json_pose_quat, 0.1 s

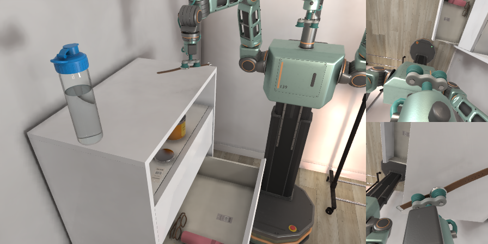R 494 -400 1386, 2 0 -100, 54 -84 1, 0. L 318 -10 1527, 0 0 -100, 0 -100 0, 40. Camera 1447 13 1794, -76 -36 -54, -41 91 -3
{"right": {"position": [0.494, -0.400, 1.386], "rotation": [0.001, 0.960, 0.279, 0.010], "gripper": 0.000}, "left": {"position": [0.318, -0.010, 1.527], "rotation": [0.001, 1.000, 0.000, 0.001], "gripper": 0.040}}

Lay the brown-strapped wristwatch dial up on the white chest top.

{"right": {"position": [0.496, -0.447, 1.376], "rotation": [-0.008, 0.961, 0.277, 0.007]}}
